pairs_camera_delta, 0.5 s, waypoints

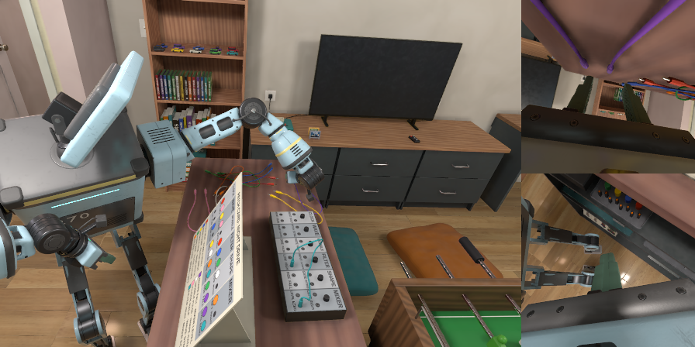R -423 239 894, 27 50 83, 77 40 -49, 0. L 140 11 1347, -20 -1 98, -98 6 -20, 46. Base. Camera 781, 7 -83 -55

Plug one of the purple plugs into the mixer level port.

R: grip=+1 | L: position x=+0 y=+22 z=+16 rotation rx=+0.2 ry=-2.6 rz=-1.7 grip=-28 | base forward=+0 left=+0 turn_left=+0.0
